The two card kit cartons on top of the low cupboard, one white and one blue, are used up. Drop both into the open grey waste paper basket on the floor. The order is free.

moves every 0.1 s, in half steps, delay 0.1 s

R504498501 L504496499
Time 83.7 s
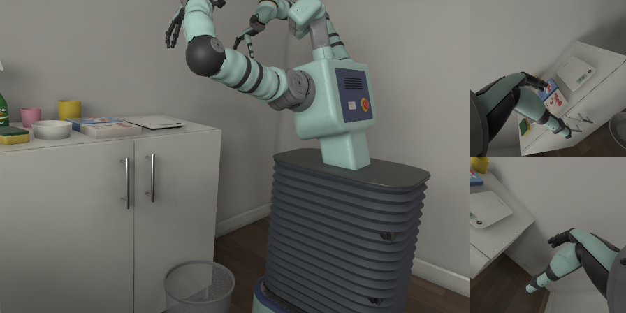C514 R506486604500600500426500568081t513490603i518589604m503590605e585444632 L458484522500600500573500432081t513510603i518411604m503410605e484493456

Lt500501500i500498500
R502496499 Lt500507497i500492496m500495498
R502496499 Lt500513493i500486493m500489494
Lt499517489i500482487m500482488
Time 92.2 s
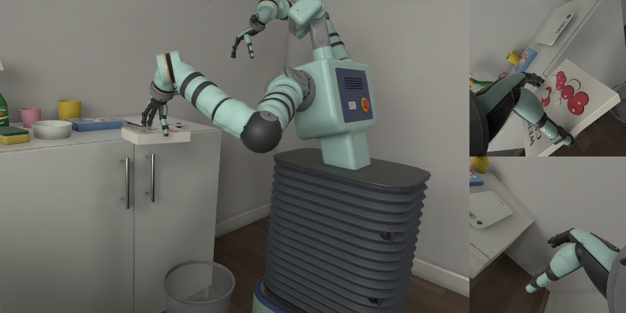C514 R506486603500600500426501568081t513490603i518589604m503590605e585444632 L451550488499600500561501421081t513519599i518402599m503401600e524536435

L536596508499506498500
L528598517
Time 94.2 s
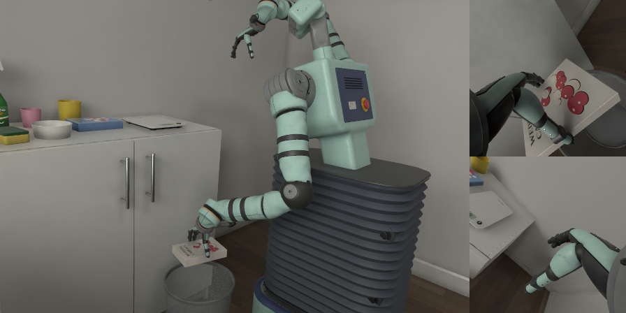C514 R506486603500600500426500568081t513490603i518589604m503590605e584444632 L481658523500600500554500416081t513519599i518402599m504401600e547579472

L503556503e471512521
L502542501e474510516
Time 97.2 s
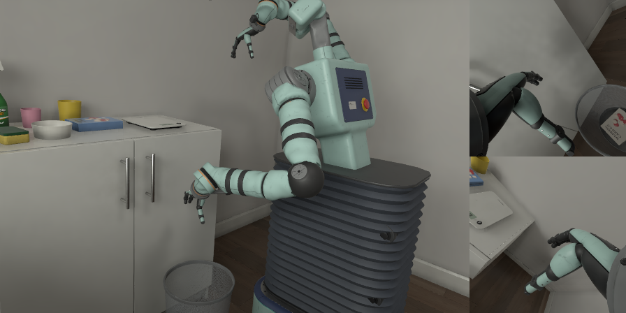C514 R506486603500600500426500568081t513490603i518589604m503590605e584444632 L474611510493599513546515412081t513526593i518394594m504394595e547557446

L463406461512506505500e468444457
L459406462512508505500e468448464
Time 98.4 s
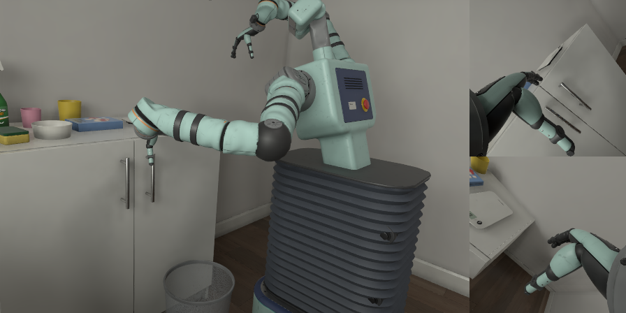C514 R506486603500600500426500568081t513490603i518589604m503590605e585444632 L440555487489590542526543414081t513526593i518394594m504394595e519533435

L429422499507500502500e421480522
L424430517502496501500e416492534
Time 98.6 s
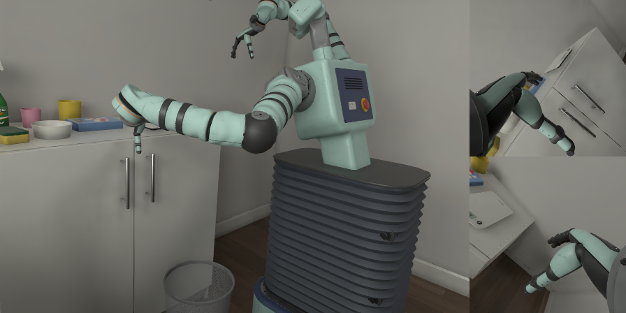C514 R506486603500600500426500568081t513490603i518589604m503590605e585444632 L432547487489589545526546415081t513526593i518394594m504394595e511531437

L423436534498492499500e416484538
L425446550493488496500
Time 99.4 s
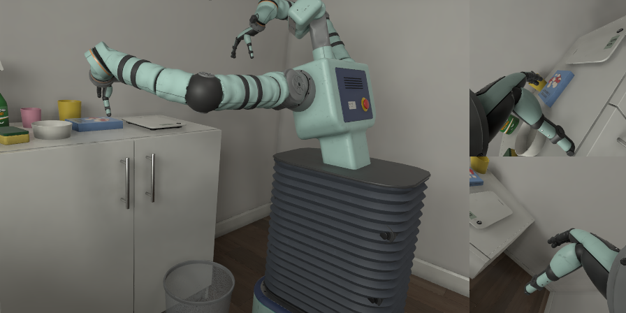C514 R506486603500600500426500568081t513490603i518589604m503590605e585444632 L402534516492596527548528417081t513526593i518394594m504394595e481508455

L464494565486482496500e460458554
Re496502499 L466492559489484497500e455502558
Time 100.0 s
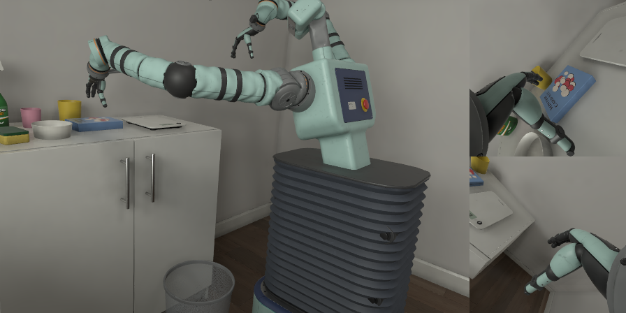C514 R506486603500600500426500568081t513490603i518589604m503590605e585444632 L387534539497599510566509425081t513526593i518394594m504394595e465509481

L462520583484482496500
L474536560487488500500
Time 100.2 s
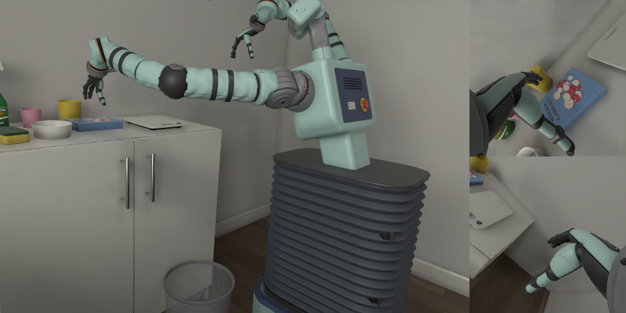C514 R506486604500600500426500568081t513490603i518589604m503590605e585444632 L382537548500600504571503430081t513526593i518394594m504394595e460510494

L487544533492492500500
L496542514
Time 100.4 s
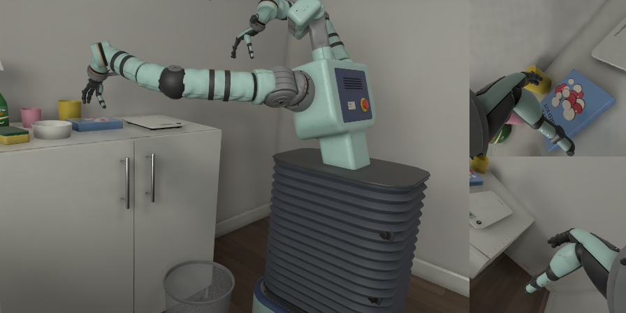C514 R506486604500600500426500568081t513490603i518589604m503590605e585444632 L380542552500600500573500432081t513526593i518394594m504394595e459511500

L501526504
L503508503
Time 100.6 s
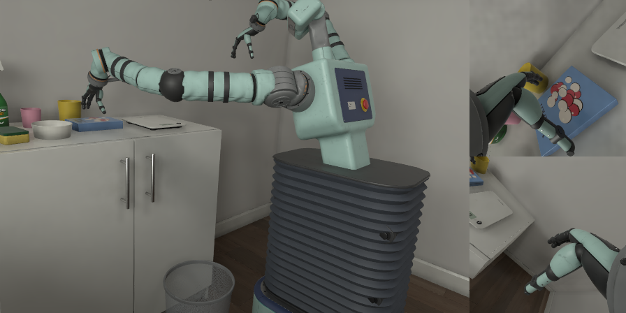C514 R506486603500600500426500568081t513490603i518589604m503590605e585444632 L380545552500600500574500432081t513526593i518394594m504394595e459513500

hold
hold
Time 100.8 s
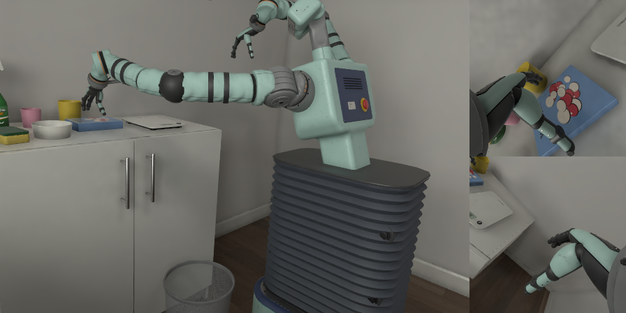C514 R506486603500600500426500568081t513490603i518589604m503590605e585444632 L380546553500600500574500432081t513526593i518394594m504394595e459513500

hold
hold
L506496498
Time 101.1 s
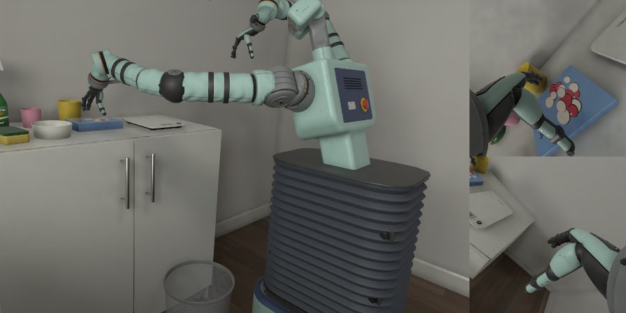C514 R506486603500600500426500568081t513490603i518589604m503590605e585444632 L380546553500600500574500432081t513526593i518394594m504394595e459513500

L508494498
hold
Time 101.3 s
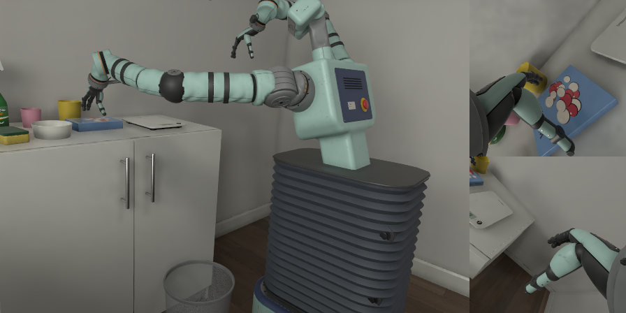C514 R506486603500600500426500568081t513490603i518589604m503590605e585444632 L380546552499600500574500432081t513526593i518394594m504394595e459513499

hold
L504496499
hold
L504500501
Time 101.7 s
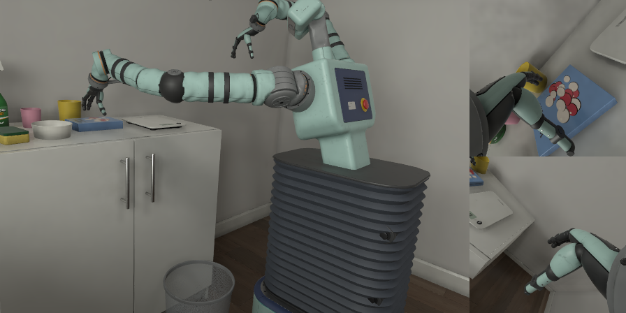C514 R506486603500600500426500568081t513490603i518589604m503590605e585444632 L380546552500600500574500432081t513526593i518394594m504394595e459513499

L502510501
L502520501
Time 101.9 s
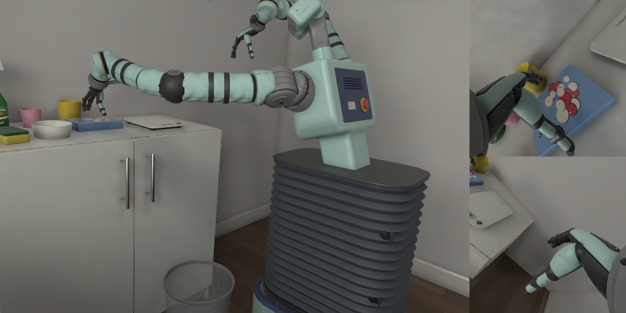C514 R506486603500600500426500568081t513490603i518589604m503590605e585444632 L380547552500600500574500432081t513526593i518394594m504394595e460514500

L502522501
L502522501
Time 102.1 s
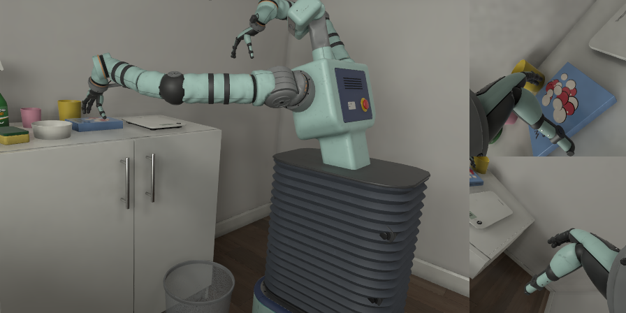C514 R506486603500600500426500568081t513490603i518589604m503590605e585444632 L380550553500600500574500432081t513526593i518394594m504394595e460515500

L504518501
L504512501
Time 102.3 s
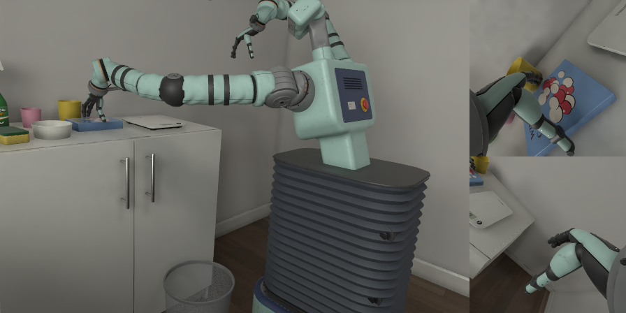C514 R506486603500600500426500568081t513490603i518589604m503590605e585444632 L380553553500600500574500432081t513526593i518394594m504394595e460517500

hold
hold
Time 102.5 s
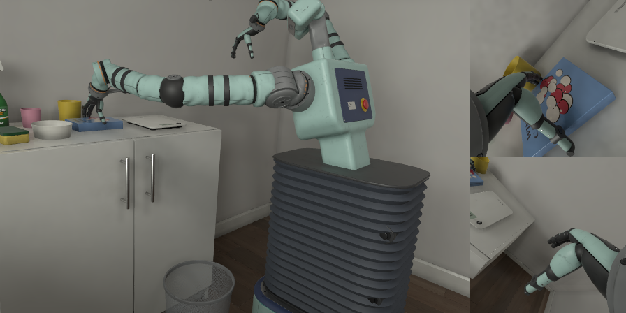C514 R506486603500600500426500568081t513490603i518589604m503590605e585444632 L380554553500600500574500432081t513526593i518394594m504394595e460517500

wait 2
Li500502501m500501501
Lt500495504i500508505m500507505
Lt500490507i500512508m500512508
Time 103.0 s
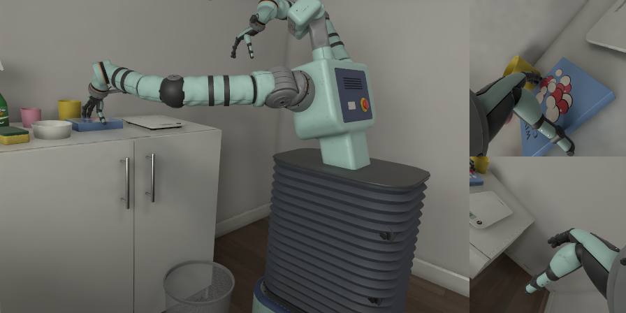C514 R506486603500600500426500568081t513490603i518589604m503590605e585444632 L380554553500600500574500432081t513526594i518396595m504396596e460517500

Lt500490507i500503503m500512508
Lt500495504i500498499m500507504
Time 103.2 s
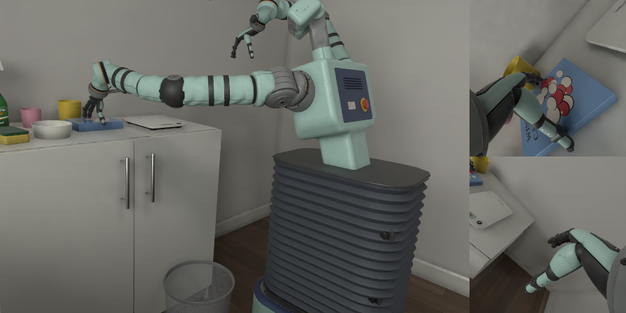C514 R506486603500600500426500568081t513490603i518589604m503590605e585444632 L380553553499600500574501432081t512522597i518399598m504400601e460517500

Lt501497501i499505502m500501499
Lt501488504i499513505m500505499
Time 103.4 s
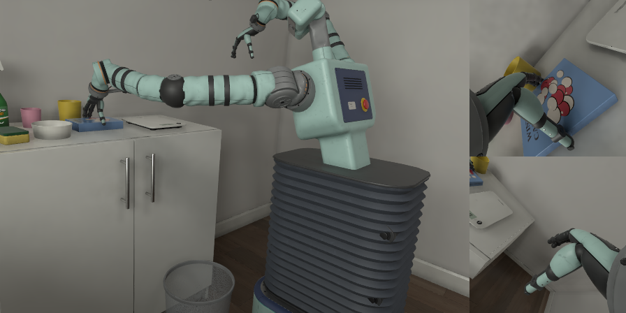C514 R506486603500600500426500568081t513490603i518589604m503590605e585444632 L380553553499600500573501432081t512522598i518398597m504400601e460517500

Lt501478507i499520507m500510501
hold
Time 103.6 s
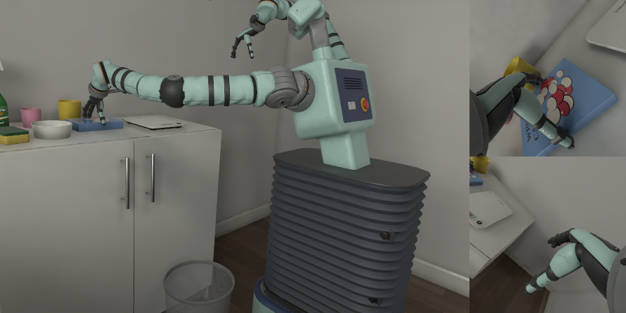C514 R506486604500600500426500568081t513490603i518589604m503590605e585444632 L380553553499600500573501432081t513520598i518401598m503401600e460517500

Lt501475508i500521507m500512504
Lt501475507m500512503
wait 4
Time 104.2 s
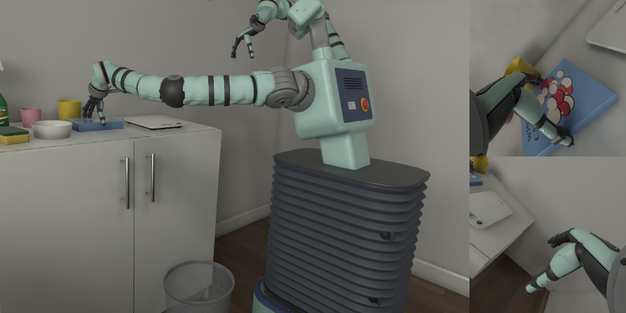C514 R506486603500600500426500568081t513490603i518589604m503590605e585444632 L380553553499600500574501432081t513520598i518401598m504402600e460517500

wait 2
Le499512517
Le500522521
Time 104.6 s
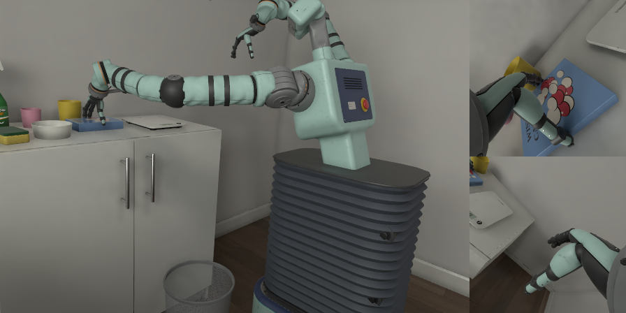C514 R506486603500600500426500568081t513490603i518589604m503590605e585444632 L380553553499600500574501432081t513520598i518401599m504402600e460518500

Le501524523
L506494498
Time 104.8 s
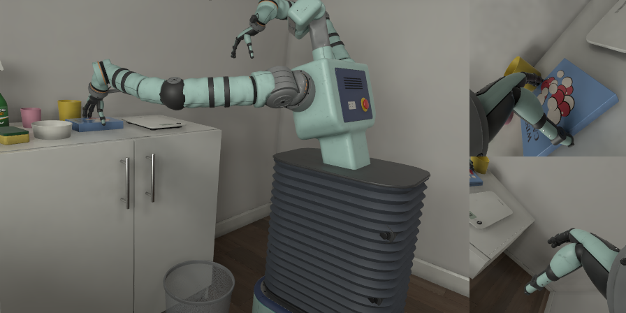C514 R506486603500600500426500568081t513490603i518589604m503590605e585444632 L380553553499600501573501432081t513520598i518401599m504402600e460521501

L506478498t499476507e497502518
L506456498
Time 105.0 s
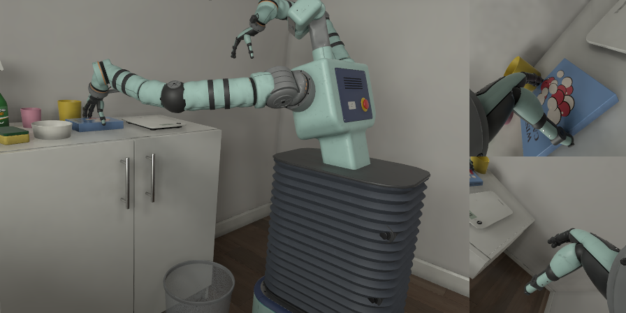C514 R506486604500600500426501568081t513490603i518589604m503590605e585444632 L380553553499600500574501432081t513520598i518402599m504402600e460521502

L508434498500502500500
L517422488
